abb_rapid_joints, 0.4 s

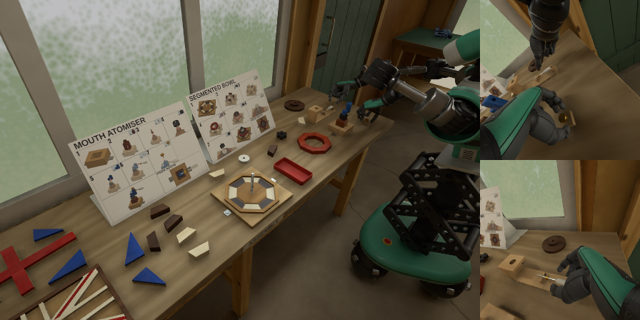R joints 91 38 -86 95 63 -33 81, 625 31 77, -3 71 -70, 100 2 -2, 16, tips 15 26 125, 15 69 126, 6 44 74, -10 40 66, -21 39 60. L joints 126 20 -118 125 61 -78 121, 438 5 32, 0 0 -100, -99 -16 0, 34, tips 15 -22 124, 24 -71 125, 6 -72 125, -10 -40 66, -21 -39 60. Torso joints 155. Base. Camera -31 1365 789, 56 -54 -63, -69 -72 1
T_ROB_R: MoveAbsJ [91.2,37.9,-86.2,94.5,62.5,-33.3,81.5], vmax, fine, tool0;
T_ROB_R: g_MoveTo 15.6;
T_ROB_R: Set_thumb [15.3,25.5,124.5];
T_ROB_R: Set_index [15.3,68.6,125.6];
T_ROB_R: Set_middle [6.3,43.8,74.0];
T_ROB_R: Set_ring [-9.7,40.1,66.2];
T_ROB_R: Set_little [-21.2,39.5,59.7];
T_ROB_L: MoveAbsJ [126.3,19.9,-117.9,125.5,60.8,-78.0,120.6], vmax, fine, tool0;
T_ROB_L: g_MoveTo 34.1;
T_ROB_L: Set_thumb [14.7,-22.3,124.4];
T_ROB_L: Set_index [23.8,-71.1,125.2];
T_ROB_L: Set_middle [5.9,-71.8,124.9];
T_ROB_L: Set_ring [-9.7,-40.4,66.4];
T_ROB_L: Set_little [-21.4,-39.4,59.9];
Set_torso [155.3];
Set_base [0.0,0.0,0.0];

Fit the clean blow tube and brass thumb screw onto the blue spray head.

T_ROB_R: MoveAbsJ [95.1,36.2,-92.3,91.6,61.1,-30.0,84.7], vmax, fine, tool0;
T_ROB_R: g_MoveTo 15.4;
T_ROB_R: Set_thumb [15.5,25.5,124.5];
T_ROB_R: Set_index [15.2,68.3,125.5];
T_ROB_R: Set_middle [6.2,43.1,73.7];
T_ROB_R: Set_ring [-9.7,40.0,66.2];
T_ROB_R: Set_little [-21.0,39.7,59.6];
T_ROB_L: g_MoveTo 33.7;
T_ROB_L: Set_thumb [14.9,-22.7,124.5];
T_ROB_L: Set_index [23.8,-71.0,125.4];
T_ROB_L: Set_middle [5.9,-71.7,124.5];
T_ROB_L: Set_little [-21.1,-39.6,59.8];
